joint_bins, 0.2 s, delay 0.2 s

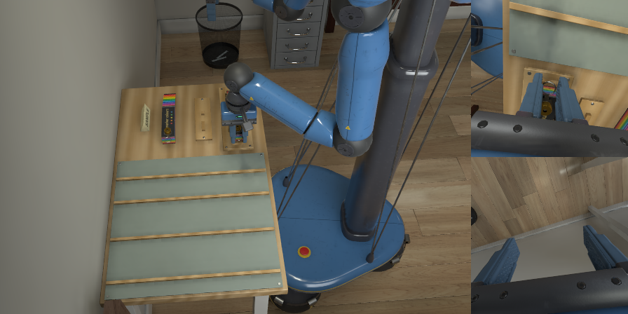R joints 33 15 98 0 -113 -33, 448 -455 94, 0 0 -100, 0 100 0, 94. L joints -24 -13 122 0 -109 -58, 323 107 48, 0 1 -100, 99 14 0, 22. Torso joints 695. Base. Camera 260 1079 1121, 5 -64 -77, -100 -6 -1

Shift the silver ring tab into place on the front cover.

128 128 128 128 128 128 255 128 128 128 128 128 128 101 128 128 128 128
